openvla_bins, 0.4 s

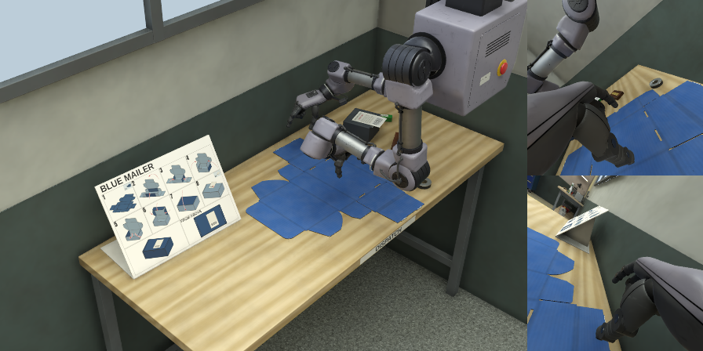R 132 -187 2545, -32 82 47, -90 -12 -41, 54, tips 15 -1 124, 25 94 126, 5 43 75, -11 40 66, -27 38 60. L 283 -36 2331, 24 62 75, -64 68 -36, 54, tips 15 1 124, 25 -93 126, 5 -43 75, -11 -40 67, -27 -37 60. Base. Camera 1451, -1 -82 -58

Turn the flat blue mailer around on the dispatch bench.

128 128 128 128 128 128 144 128 128 128 128 128 128 128 128 128 128 128 128 128 128 128 128 128 128 128 128 128 143 128 128 128 128 128 128 128 128 128 128 128 128 128 128 128 127 115 144
